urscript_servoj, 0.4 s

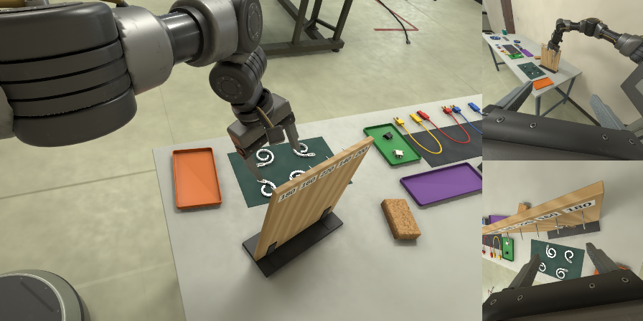R joints 103 50 -120 61 -69 -8 33, 616 -639 258, 20 -38 -90, -89 31 -34, 88. L joints 69 48 -43 115 -54 26 -100, 485 108 477, 1 -95 -31, -100 0 -1, 110. Torso joints 883. Camera 213 -764 722, 58 29 -76, 54 -84 9
servoj([1.7961, 0.8813, -2.0882, 1.0604, -1.2021, -0.1390, 0.5776]) # right
rq_move(52) # right
servoj([1.1989, 0.8325, -0.7561, 2.0131, -0.9371, 0.4551, -1.7496]) # left
rq_move(0) # left
set_torso([0.883])

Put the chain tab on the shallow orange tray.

servoj([1.7470, 0.9221, -2.0901, 1.0236, -1.1169, -0.1834, 0.5746]) # right
rq_move(150) # right
